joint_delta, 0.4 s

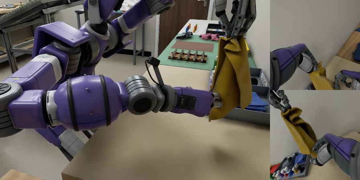R joints 103 83 -68 118 102 -20 62, 546 -201 165, 19 91 -37, 98 -21 0, 26, tips 15 27 125, 24 67 125, 6 67 126, -10 40 66. L joints 157 -14 -80 44 82 -74 38, 588 -212 347, 19 -9 -98, -88 42 -21, 0, tips 10 -36 125, 18 -49 125, 1 -51 125, -10 -43 56. Torso joints 301. Base. Camera 544 -778 455, -30 84 -45, 94 33 0

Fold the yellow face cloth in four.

R516478501511410487599501t500500500r500500500 Lt508469487i502513495m504512493r500501501
